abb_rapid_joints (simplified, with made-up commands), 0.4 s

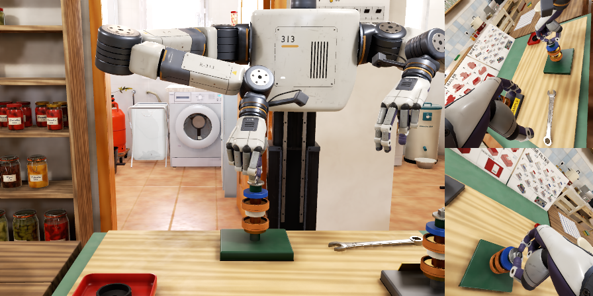R joints 87 43 -109 134 39 -87 109, 439 -136 160, 0 1 -100, 98 -19 -1, 5, tips 19 33 106, 18 60 109, 7 45 62, -10 42 56, -22 42 51. L joints 57 65 -56 140 65 -70 31, 403 156 243, 0 0 -100, -76 65 0, 77, tips 15 -1 124, 24 -93 126, 6 -93 126, -10 -41 66, -21 -39 59. Torso joints 731. Base. Camera 1378 -158 423, -98 -5 -20, -5 100 0
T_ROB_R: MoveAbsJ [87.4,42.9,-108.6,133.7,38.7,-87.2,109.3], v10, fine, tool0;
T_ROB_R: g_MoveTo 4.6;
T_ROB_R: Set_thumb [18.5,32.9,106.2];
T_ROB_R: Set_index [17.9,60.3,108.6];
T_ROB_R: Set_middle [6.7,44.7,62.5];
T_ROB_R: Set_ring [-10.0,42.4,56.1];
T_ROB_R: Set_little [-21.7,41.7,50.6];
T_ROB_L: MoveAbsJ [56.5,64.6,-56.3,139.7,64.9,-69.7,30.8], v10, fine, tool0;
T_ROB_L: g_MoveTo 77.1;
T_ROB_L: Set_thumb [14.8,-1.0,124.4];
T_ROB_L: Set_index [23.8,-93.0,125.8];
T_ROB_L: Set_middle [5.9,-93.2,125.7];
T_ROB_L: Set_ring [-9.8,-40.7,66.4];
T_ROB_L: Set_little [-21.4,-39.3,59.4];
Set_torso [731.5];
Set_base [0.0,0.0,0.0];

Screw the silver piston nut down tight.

T_ROB_R: MoveAbsJ [89.0,26.6,-107.7,120.3,64.5,-108.5,154.7], v200, fine, tool0;
T_ROB_R: g_MoveTo 0.0;
T_ROB_R: Set_thumb [20.6,54.5,93.4];
T_ROB_R: Set_index [23.2,38.2,91.9];
T_ROB_R: Set_middle [6.7,44.2,63.1];
T_ROB_R: Set_ring [-10.1,42.6,55.9];
T_ROB_R: Set_little [-21.0,40.9,51.2];
T_ROB_L: MoveAbsJ [56.5,64.6,-56.4,139.5,64.9,-69.5,30.6], v10, fine, tool0;
T_ROB_L: g_MoveTo 77.2;
T_ROB_L: Set_thumb [14.8,-1.2,124.4];
T_ROB_L: Set_index [23.8,-93.6,125.8];
T_ROB_L: Set_middle [5.9,-93.4,125.7];
T_ROB_L: Set_ring [-9.8,-40.7,66.5];
T_ROB_L: Set_little [-21.0,-38.6,58.6];
Set_base [0.0,0.1,0.0];
